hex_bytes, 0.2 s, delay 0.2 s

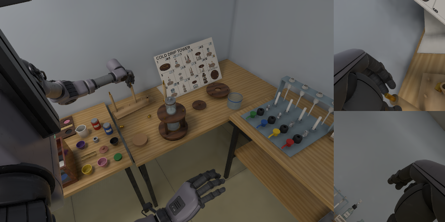R 66 586 262, 80 49 34, 35 -84 41, 96, tips 15 -12 123, 26 105 124, 5 106 125, -16 106 122, -40 102 103. L -313 748 1071, 0 100 0, -21 0 -98, 28, tips 15 -25 124, 22 -68 125, 5 -67 125, -11 -40 66, -27 -38 60. Base. Camera 925, -7 69 72, 100 10 0

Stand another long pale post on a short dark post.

8008008008008008000008008008008008008008008008008008008008008008007F97FD816800800800CE680D7877E77FB8357F380083A7DE8008008008037FF7E5800800800
